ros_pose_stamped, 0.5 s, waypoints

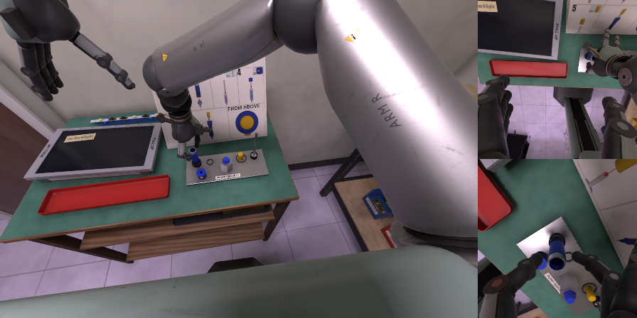R 532 107 92, 0 0 -100, 91 -42 0, 41, tips 0 -31 145, 23 103 129, 0 29 147, -23 103 129. L 498 257 371, 0 0 -100, 0 -100 0, 126, tips 0 76 145, 23 -74 147, 0 -74 147, -23 -74 147. Camera 128 -6 580, 58 -7 -81, -11 -99 0
right_pose: {position: {x: 0.5317, y: 0.1068, z: 0.0924}, orientation: {x: -0.843, y: -0.537, z: 0.000, w: 0.002}}
right_gripper: {position: 0.0415}
right_thumb: {thumb_x: 0.0000, thumb_y: -0.0305, thumb_z: 0.1450}
right_index: {index_x: 0.0230, index_y: 0.1026, index_z: 0.1292}
right_middle: {middle_x: 0.0000, middle_y: 0.0286, middle_z: 0.1467}
right_ring: {ring_x: -0.0230, ring_y: 0.1026, ring_z: 0.1292}
left_pose: {position: {x: 0.4981, y: 0.2571, z: 0.3714}, orientation: {x: 1.000, y: 0.000, z: -0.001, w: 0.000}}
left_gripper: {position: 0.1261}
left_thumb: {thumb_x: 0.0000, thumb_y: 0.0757, thumb_z: 0.1449}
left_index: {index_x: 0.0230, index_y: -0.0740, index_z: 0.1466}
left_middle: {middle_x: 0.0000, middle_y: -0.0740, middle_z: 0.1465}
left_ring: {ring_x: -0.0230, ring_y: -0.0740, ring_z: 0.1465}

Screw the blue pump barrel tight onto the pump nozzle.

right_pose: {position: {x: 0.5316, y: 0.1068, z: 0.0916}, orientation: {x: -0.843, y: -0.537, z: 0.000, w: 0.001}}
right_gripper: {position: 0.0256}
right_thumb: {thumb_x: 0.0000, thumb_y: -0.0227, thumb_z: 0.1451}
right_index: {index_x: 0.0230, index_y: 0.1032, index_z: 0.1288}
right_middle: {middle_x: 0.0000, middle_y: 0.0205, middle_z: 0.1467}
right_ring: {ring_x: -0.0230, ring_y: 0.1032, ring_z: 0.1289}
left_pose: {position: {x: 0.4983, y: 0.2571, z: 0.3713}, orientation: {x: 1.000, y: 0.000, z: -0.001, w: 0.000}}
